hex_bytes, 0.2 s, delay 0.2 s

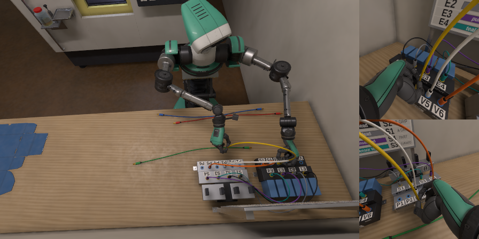R 211 888 262, 53 76 -37, -57 0 -82, 0, tips 18 37 107, 20 53 108, 6 46 62, -10 43 56, -22 42 51. L 488 925 191, -47 70 -53, -74 1 67, 0, tips 18 -37 106, 19 -53 108, 7 -45 62, -10 -43 56, -22 -42 51. Base. Camera 1003, -4 89 45, 100 5 0

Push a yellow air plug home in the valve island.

78F8EB7867C283984AFFF8008008008008008008008008008008008008008008008007FD7FD800800800DD97F686781E7EB7958118008008007FB802821800800800800800800
